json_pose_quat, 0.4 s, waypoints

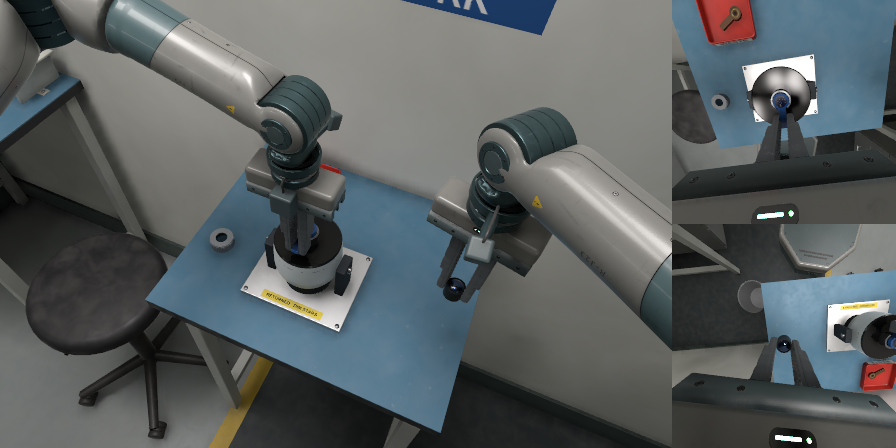R 612 -169 205, 0 0 -100, 0 100 0, 26. L 551 72 161, 0 0 -100, 23 -97 0, 12. Base. Camera 240 -208 766, 50 34 -80, 60 -80 4
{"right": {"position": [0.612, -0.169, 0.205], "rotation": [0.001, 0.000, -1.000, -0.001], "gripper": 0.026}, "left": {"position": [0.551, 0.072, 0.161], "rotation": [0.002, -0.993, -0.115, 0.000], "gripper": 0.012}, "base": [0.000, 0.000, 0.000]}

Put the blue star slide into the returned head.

{"right": {"position": [0.612, -0.170, 0.205], "rotation": [0.000, 0.000, -1.000, 0.000], "gripper": 0.019}, "left": {"position": [0.551, 0.072, 0.155], "gripper": 0.000}}
